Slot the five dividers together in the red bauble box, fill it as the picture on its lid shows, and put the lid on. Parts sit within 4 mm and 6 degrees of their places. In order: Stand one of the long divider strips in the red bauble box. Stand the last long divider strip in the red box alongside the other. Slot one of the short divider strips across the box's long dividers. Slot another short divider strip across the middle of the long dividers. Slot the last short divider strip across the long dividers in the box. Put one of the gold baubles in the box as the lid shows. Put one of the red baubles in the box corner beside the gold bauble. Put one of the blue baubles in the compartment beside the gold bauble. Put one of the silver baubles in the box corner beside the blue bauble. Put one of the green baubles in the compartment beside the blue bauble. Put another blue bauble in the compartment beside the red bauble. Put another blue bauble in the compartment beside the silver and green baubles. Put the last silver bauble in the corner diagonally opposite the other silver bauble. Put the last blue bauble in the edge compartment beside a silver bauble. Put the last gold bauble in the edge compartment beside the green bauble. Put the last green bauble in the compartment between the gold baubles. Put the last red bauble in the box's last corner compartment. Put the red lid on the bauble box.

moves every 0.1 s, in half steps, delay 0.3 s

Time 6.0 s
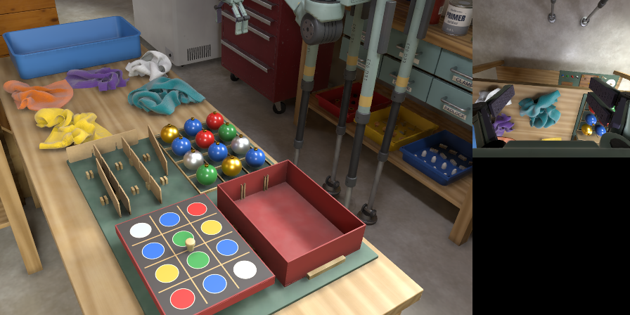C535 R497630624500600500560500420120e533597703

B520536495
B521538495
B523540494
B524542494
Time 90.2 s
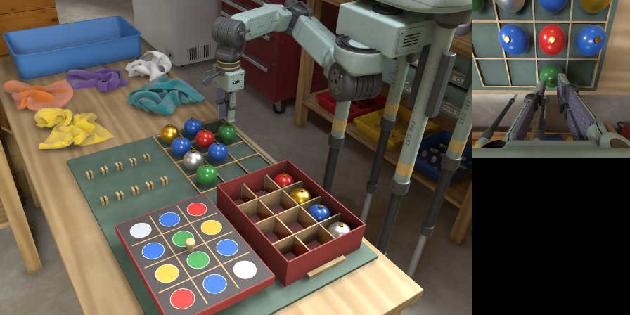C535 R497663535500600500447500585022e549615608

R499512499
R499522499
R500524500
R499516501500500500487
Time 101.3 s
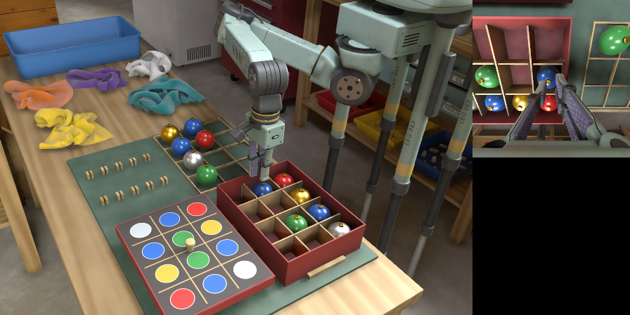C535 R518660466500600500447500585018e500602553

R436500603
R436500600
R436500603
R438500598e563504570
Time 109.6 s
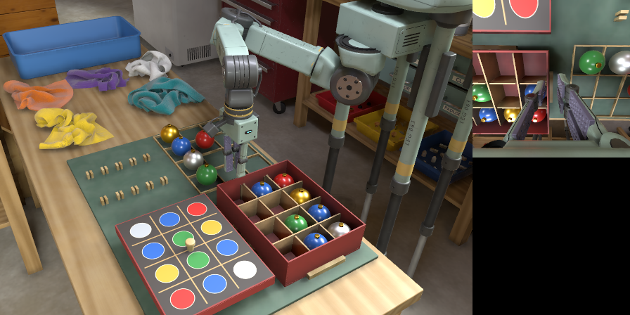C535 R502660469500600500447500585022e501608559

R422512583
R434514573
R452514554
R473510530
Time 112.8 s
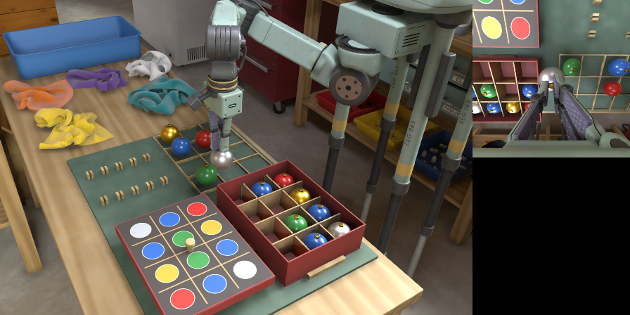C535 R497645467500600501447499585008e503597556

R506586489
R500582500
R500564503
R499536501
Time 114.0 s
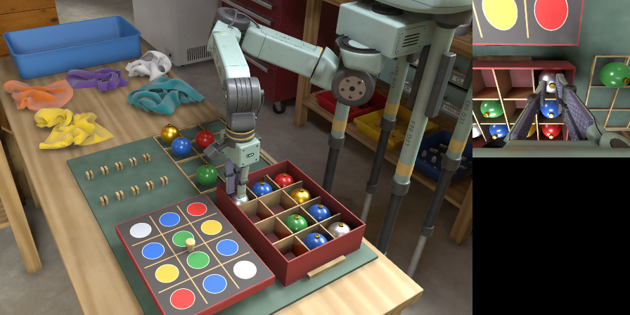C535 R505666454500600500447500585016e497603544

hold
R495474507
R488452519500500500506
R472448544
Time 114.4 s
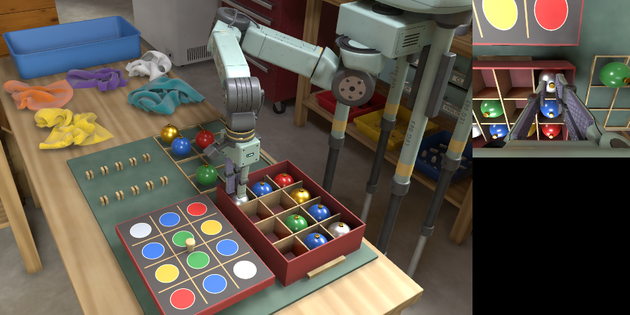C535 R505666454500600500447500585016e497603544

R455462567
R444480582
R441494587e525520579
R440500591500500500500
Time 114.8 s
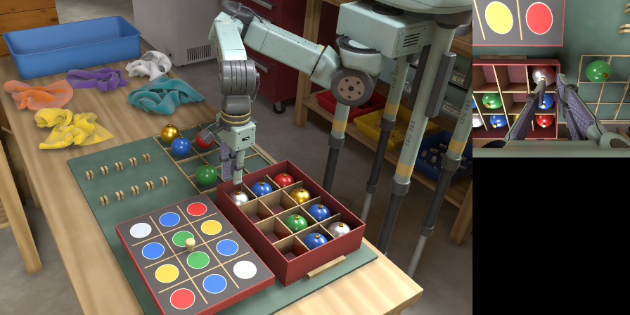C535 R501658460500600500447499585023e500600549

R440500591
R440500591
R440500591
R440504589
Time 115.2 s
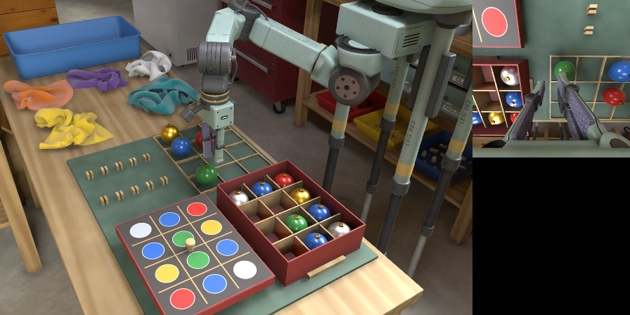C535 R489656478500600500447500585022e505603565

R440508589
R441516587
R443524586
R455528570
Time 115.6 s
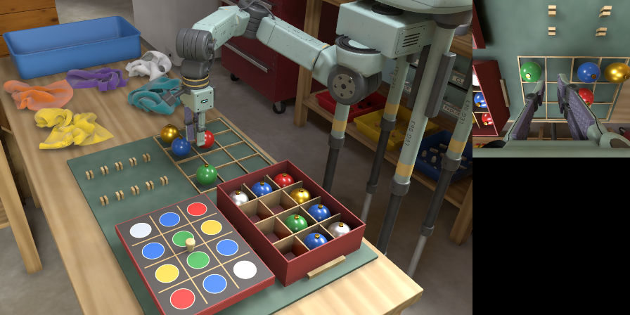C535 R477657497500600500447500585022e512607578

R467526551
R481516527
R492506509
hold
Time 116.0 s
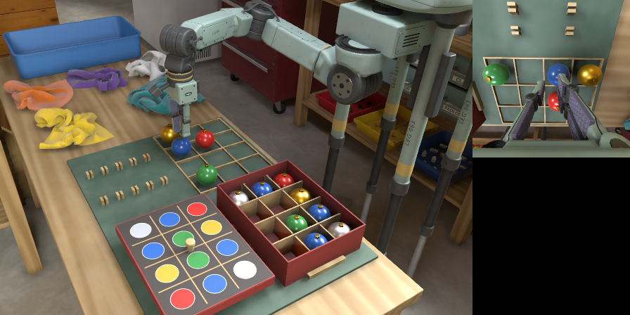C535 R467661512500600500447500585022e517611586

hold
R500512500
R499524499
R500526500
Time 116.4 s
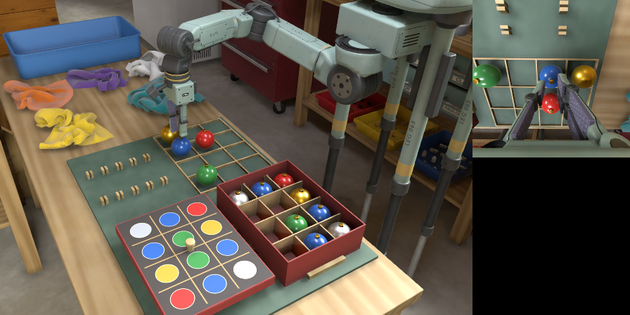C535 R465663515500600500447500585022e518612587

R501516499500500500486
R501508499
hold
R500502500
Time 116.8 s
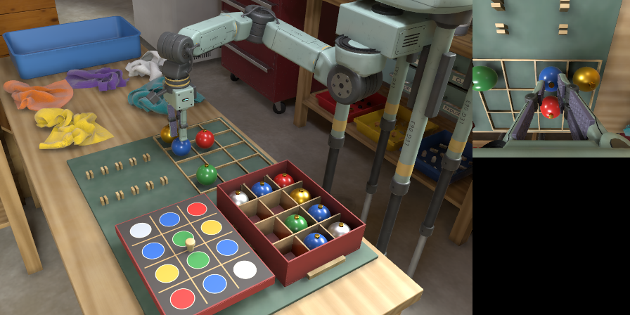C535 R465667515500600500447500585022e518614587

hold
hold
hold
hold
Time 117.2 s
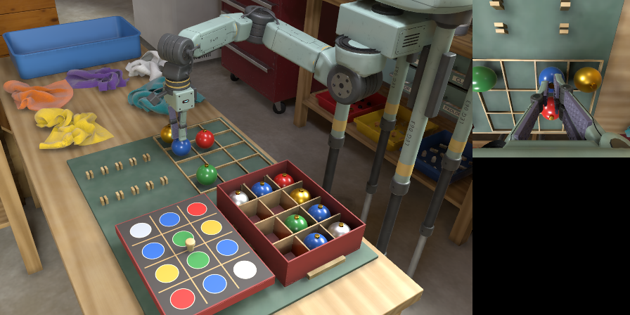C535 R465668515500600500447500585008e518614588

R500474500
R500444500
R502412496
R508400488
R523408463e490456474
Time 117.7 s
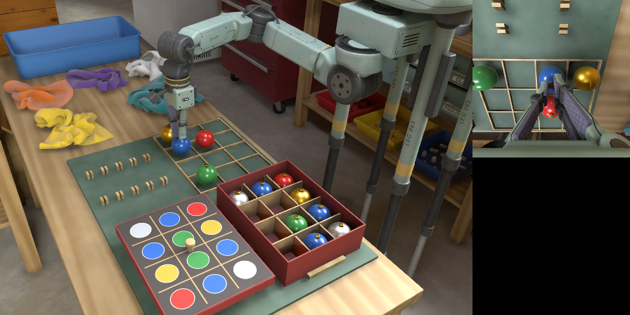C535 R465665515500600500447500585008e518614588

R540434440
R553464418
R560486409
R565498402
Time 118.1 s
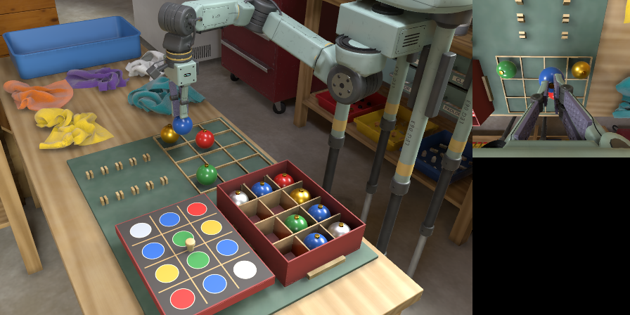C535 R468646510500600500447500585008e518605584

R564502403
R564502403
R561500406
R562500404
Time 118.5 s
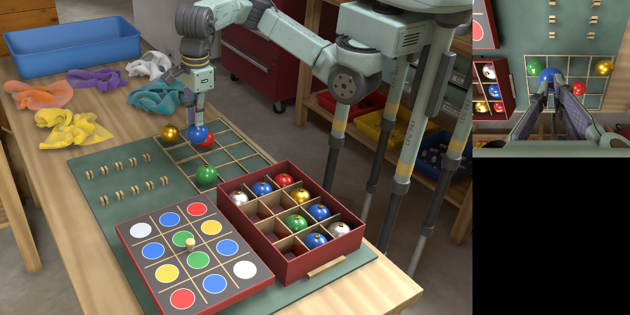C535 R480643491500600500447499585008e513599576

R564500403
R564500403e471488416
R561500406e463516410
R561502406e467518406
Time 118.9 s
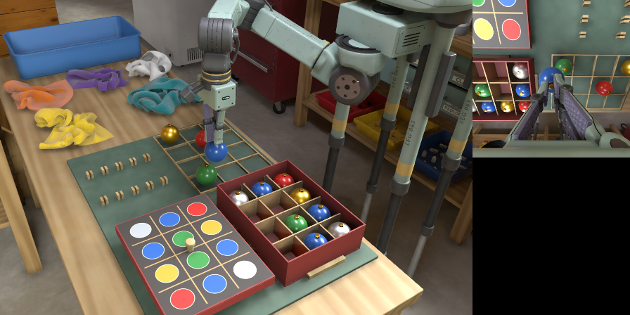C535 R493643472500600501447499585008e507594562

R562508407e479504404
R556528418
R546552432
R526578458
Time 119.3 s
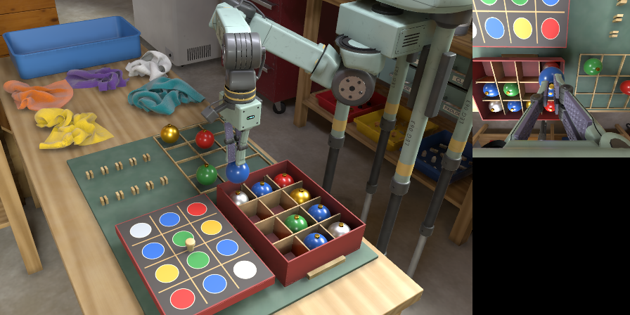C535 R506644452500600501447499585008e500595543

R510590481
R502584496
R500564500
R501536501
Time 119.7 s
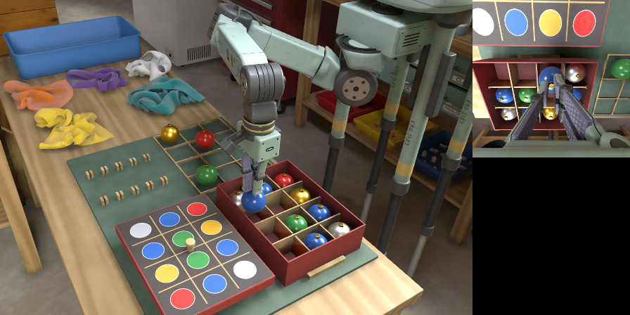C535 R514655440500600501447499585008e498596529

R499516501500500500508
hold
hold
R500498500
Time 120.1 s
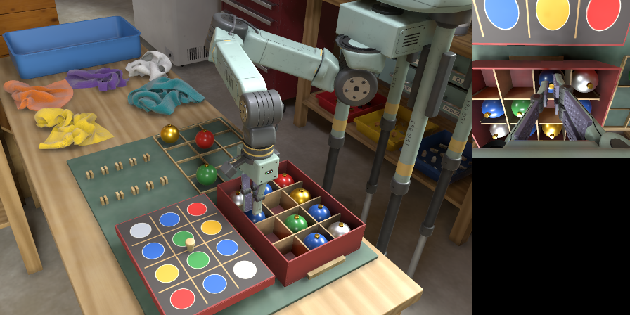C535 R514667440500600500447500585008e496602528

hold
hold
hold
hold
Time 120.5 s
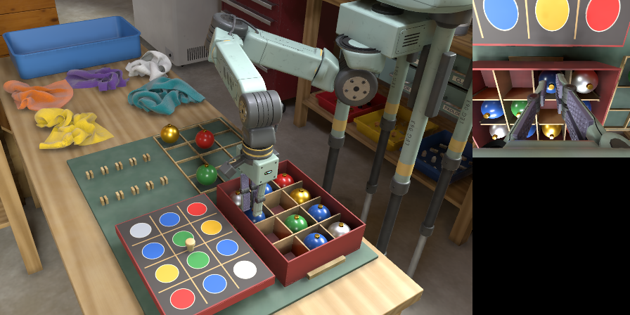C535 R514666440500600500447500585016e496602528

hold
R497478508
R488458519500500500506
R471460545
R455482570
R444496587e510516595
R441498593
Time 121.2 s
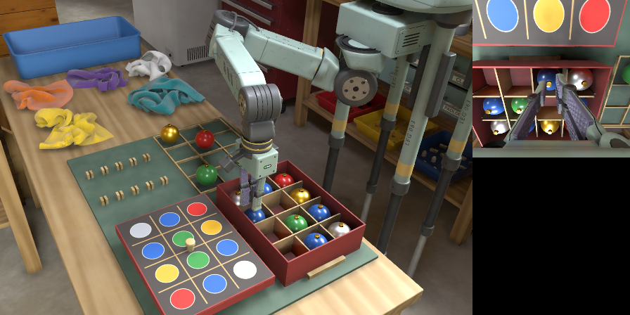C535 R513662441500600500447500585017e497600530

R441500590
R439500594
R441500590
R440500591
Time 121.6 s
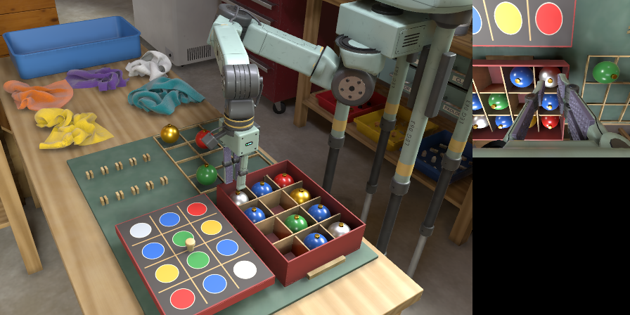C535 R503660457500600500447500585022e499602548

R439500594
R439500594
R441500590
R440500591
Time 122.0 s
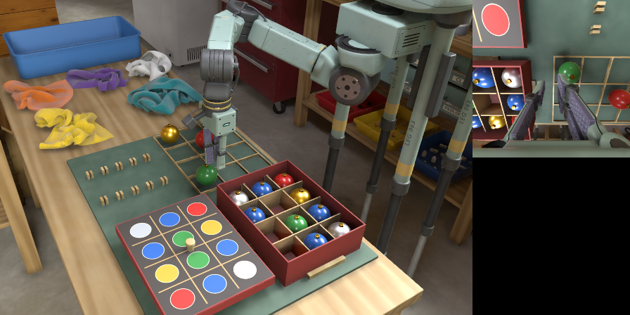C535 R490660476500600500447500585022e505604565

R441500590
R441500590
R441502590
R441504593
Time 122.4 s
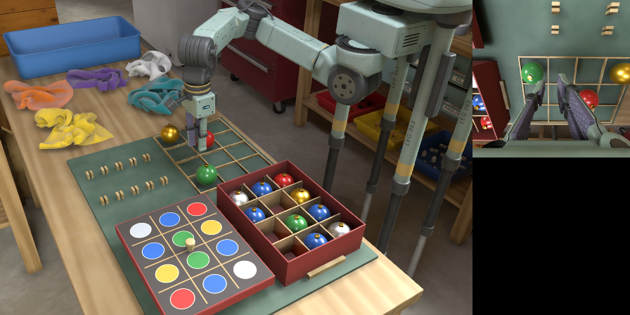C535 R478660495500600500447500585022e512607579

R441508593e524518530
R443512589e521520527
R450514574e513518518
R463512555
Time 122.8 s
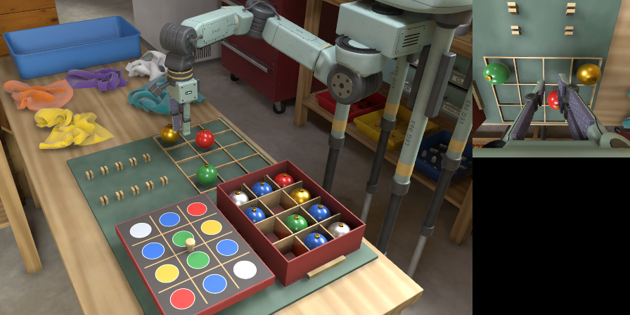C535 R466660514500600500447500585022e518610587

R480508531
R494504511
hold
hold
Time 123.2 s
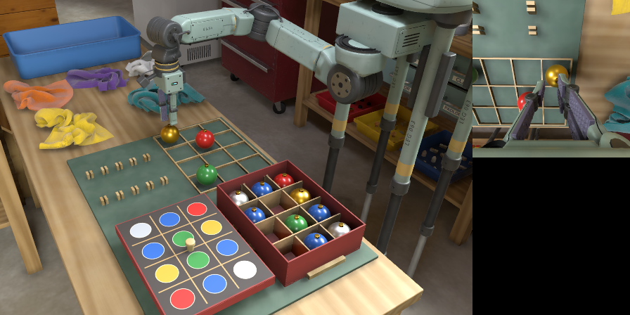C535 R456662530500600500447500585022e521613591

R499512499
R499524499
R499526499
R500516500499500501486
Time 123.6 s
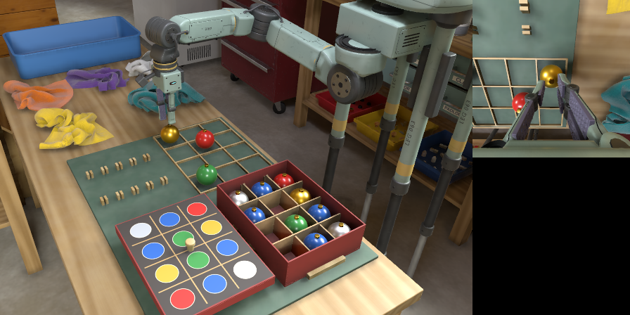C535 R455663531500600500447500585022e522614591

R500508500
R500504500500500500500
hold
hold
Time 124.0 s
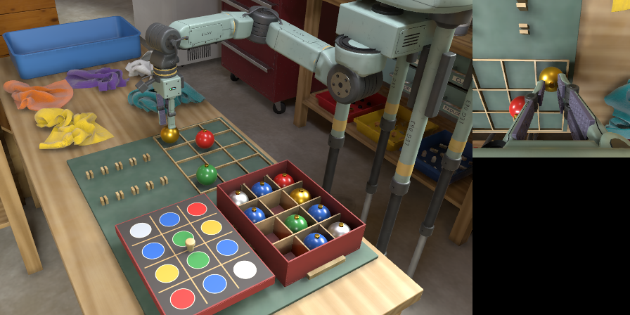C535 R455667531500600500447500585022e522616591

hold
hold
hold
R500474500
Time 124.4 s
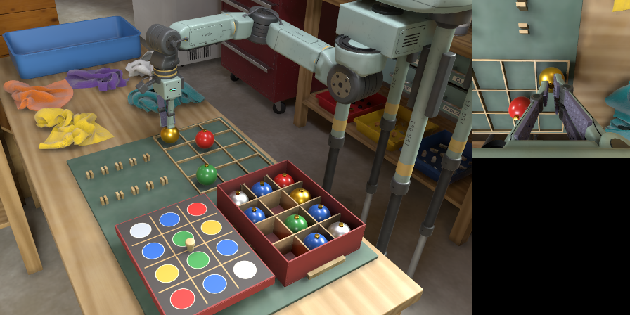C535 R455668531500600500447500585009e522616591

R500444500
R503412495
R508398488
R523408463
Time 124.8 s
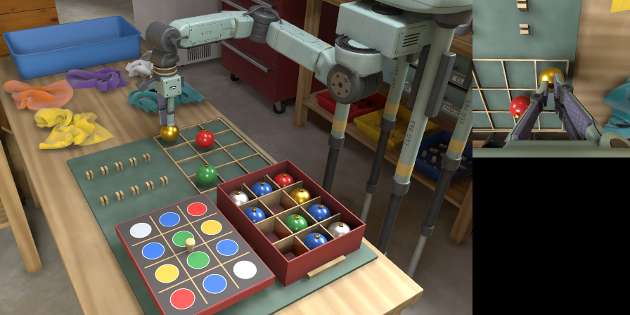C535 R455664531500600500447500585009e522615591

R540434437
R554466417
R559488407
R564500403
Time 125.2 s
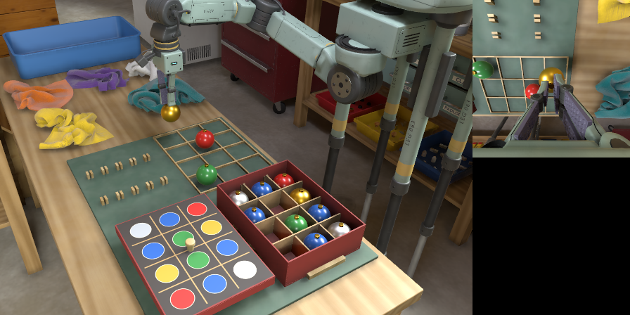C535 R458646526499600500447500585009e522605588

R564502400
R565502402
R564500403
R564500403
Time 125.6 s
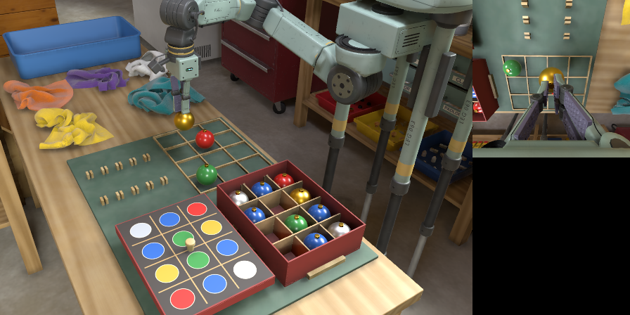C535 R470643507499600501447499585009e518600583

R561500403e466486441
R562500402
R561500406
R562500404e470486425
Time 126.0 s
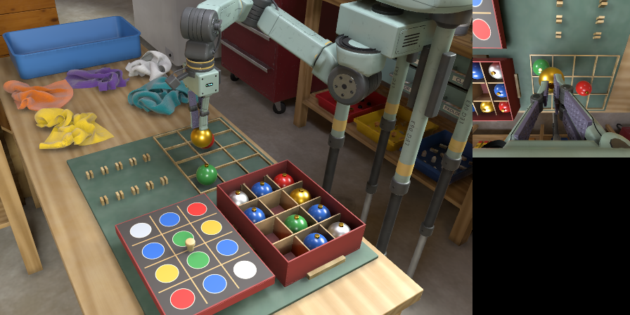C535 R483643487499600501447499585009e513596573

R564500403e459512416
R562500402e461514409
R561502403
R561500406
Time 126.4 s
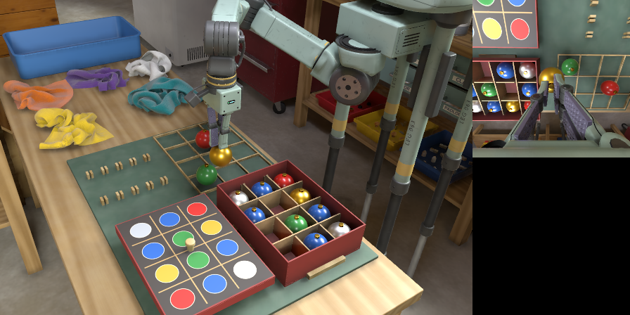C535 R496643467499600501447499585009e506593559

R562500404e485502399
R562500402e482520393
R561508403e490518393
R554528417e499512409
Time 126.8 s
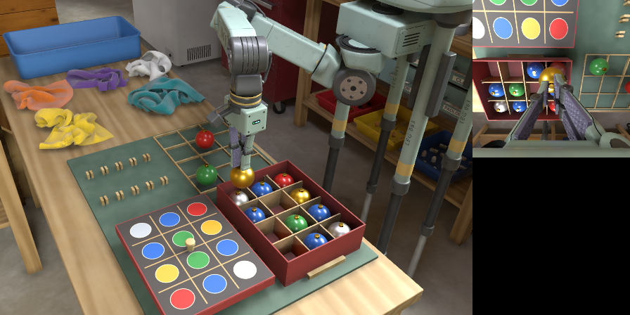C535 R509643448500600501447499585009e500593539

R546552432
R528578456
R511590479
R502584496
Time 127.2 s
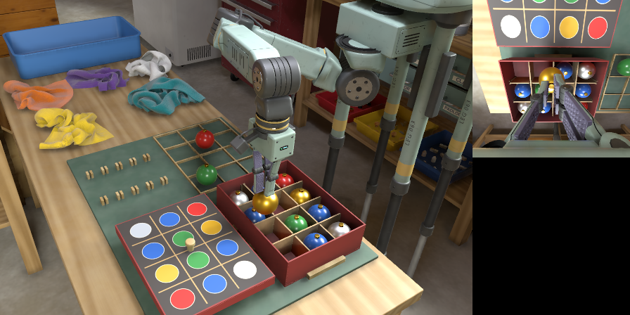C535 R521647429500600501447499585009e498595518

R500566500
R499536501
R499516501500500500507
hold
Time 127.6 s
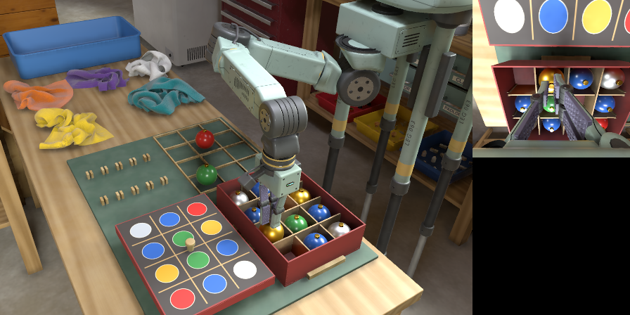C535 R523663425500600501447499585009e497602511

R500500500
hold
hold
R494472511
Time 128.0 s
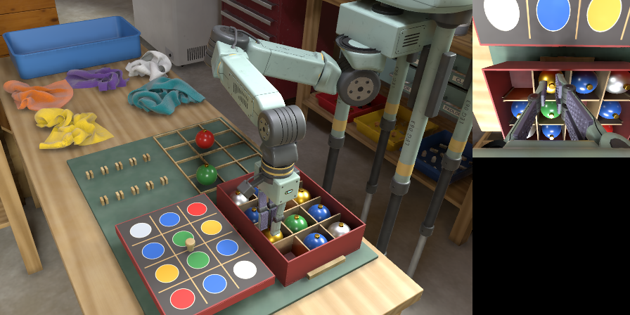C535 R523667425500600501447499585016e496604511

R484446525500500500506
R466444552
R448464576
R435484595
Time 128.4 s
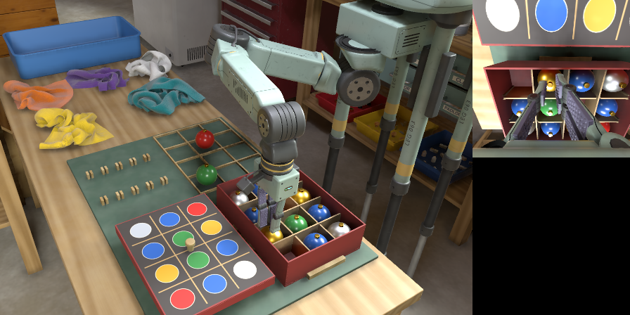C535 R522663426500600501447499585016e497603512

R436494597e500516608
R436500597500500500500
R434500597
R435502598
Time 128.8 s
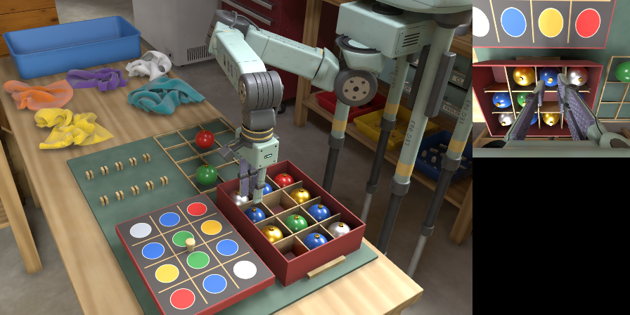C535 R512657442500600500447500585022e496600528

R436506597
R435516598
R437524594
R448528576
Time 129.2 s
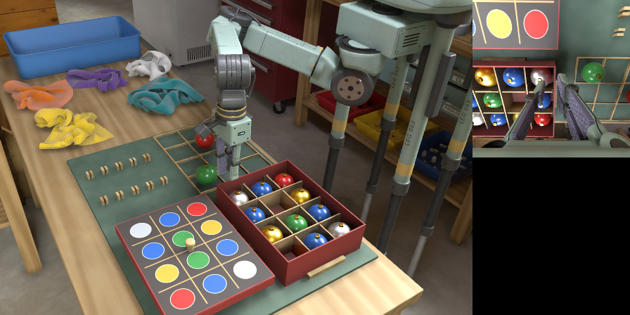C535 R499657462500600499447500585022e499604550

R460528560
R478518533
hold
hold
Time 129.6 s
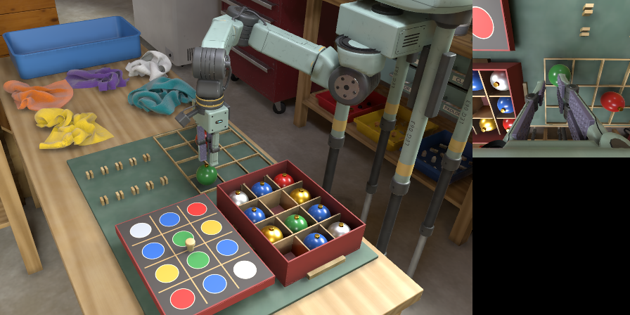C535 R487662480500600500447500585022e504609567

hold
R500514500
R499524499
R499524499
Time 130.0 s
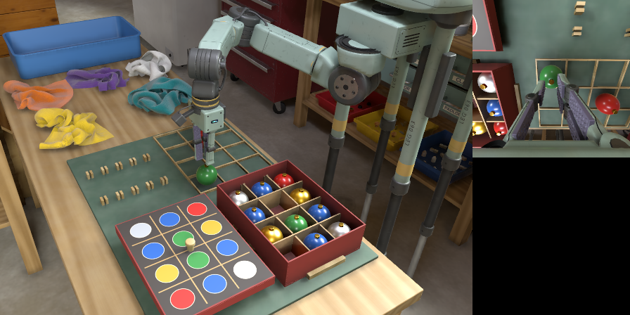C535 R485663482500600500447500585022e506610570

R501516499500500500486
R503508500
R500504500
hold
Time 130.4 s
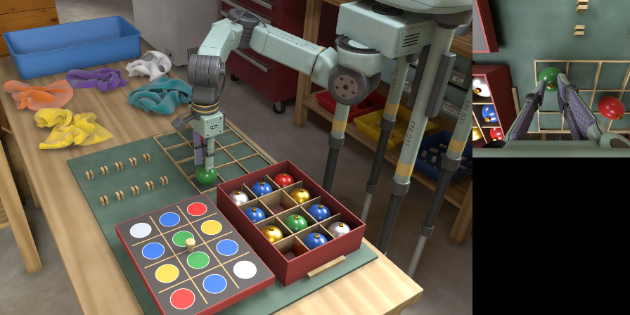C535 R485667482500600500447500585022e505612570

hold
hold
hold
hold
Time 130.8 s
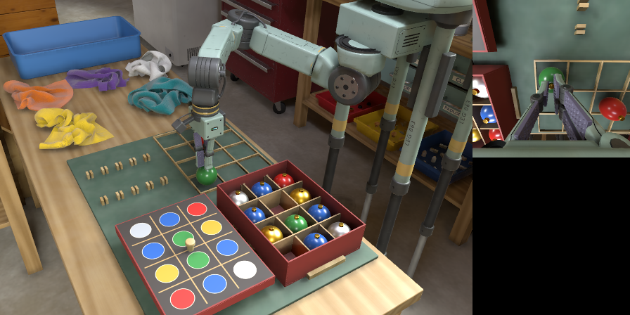C535 R485668482500600500447500585008e505612570

R500476500
R501448499
R506416497e503466492
R515404490
R536414471
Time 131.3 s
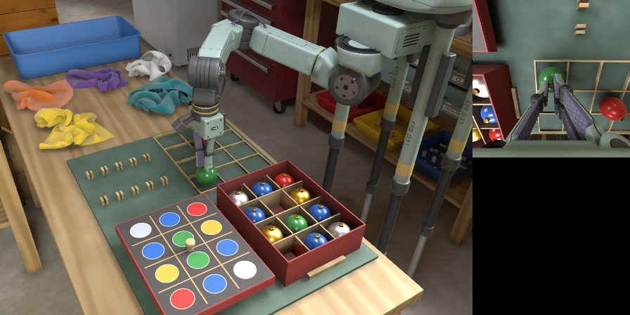C535 R485666482500600500447500585008e506612570

R562442453
R580468439
R586490434
R586500434
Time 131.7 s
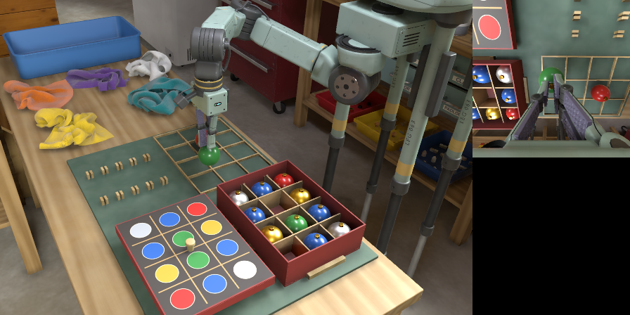C535 R488649480499600500447500585008e506603567

R589502431
R589500431
R586506434e478500418
R578524441e472526418
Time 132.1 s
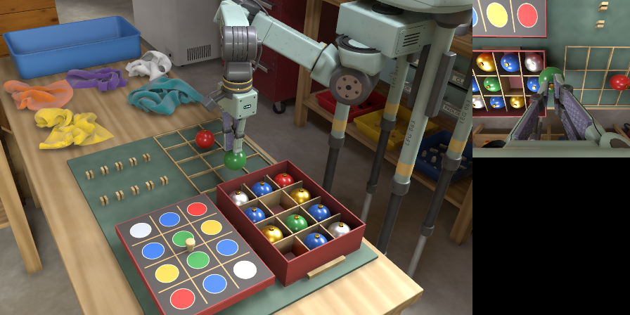C535 R505645467499600500447499585008e503597556

R569548449e474532426
R544572466
R522584483
R506578495
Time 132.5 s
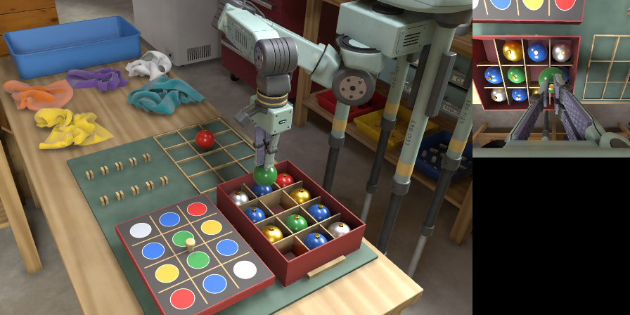C535 R522647454499600500447499585008e499595540

R501562499
R500536500
R500516500500500500508
hold
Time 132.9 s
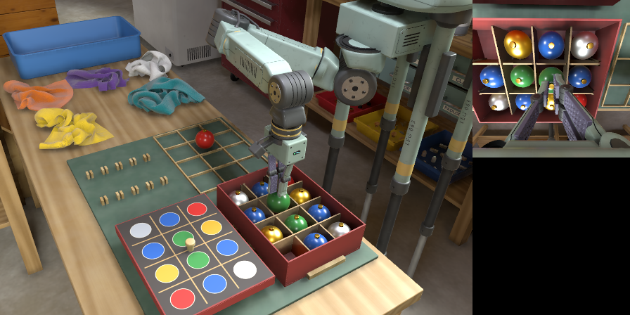C535 R529662449500600501447499585008e496601533

R499500501
hold
hold
hold
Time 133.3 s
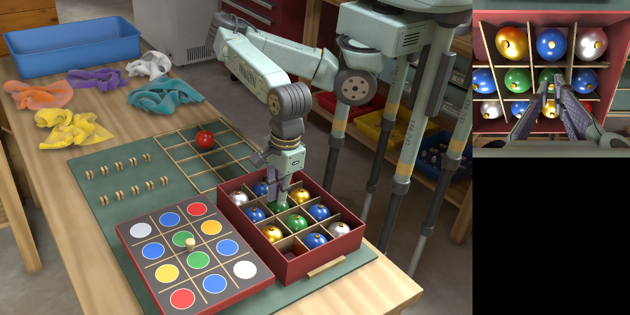C535 R529667449500600500447499585013e496603532

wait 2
R495476507
R488456519500500500506
R470460548
R453482574
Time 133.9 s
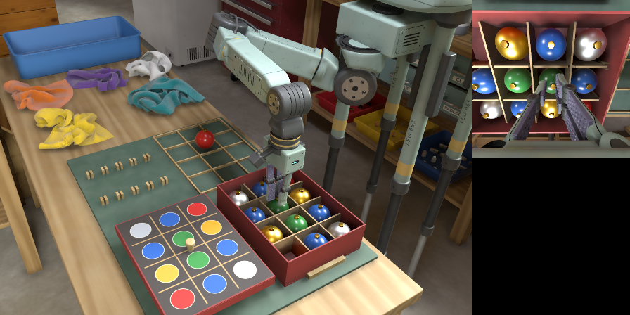C535 R529667449500600500447499585016e496603533

R441496593e519526614
R441500596
R439500597
R441500596
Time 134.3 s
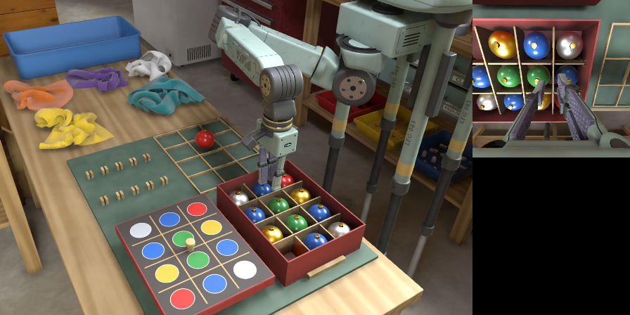C535 R523660458500600500447500585022e498601545

R442500594
R441500596
R439500597
R439500594
